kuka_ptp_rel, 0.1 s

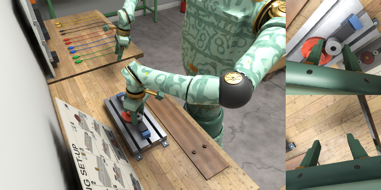R joints 53 71 -65 129 84 -97 -80, 392 -321 128, 30 -7 -95, -22 -98 0, 59. L joints 80 22 -92 84 108 -98 37, 488 91 97, 0 0 -100, 83 56 0, 43. Torso joints 424. Base. Camera 694 545 688, -33 -65 -69, -88 48 -3

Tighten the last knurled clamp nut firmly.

R: PTP_REL {A1 -0.02, A2 0.02, A3 0.01, A4 -0.03, A5 -0.01, A6 0.05, A7 -0.06}
L: PTP_REL {A1 1.02, A2 -0.43, A3 -1.42, A4 -0.19, A5 0.66, A6 0.56, A7 11.23}
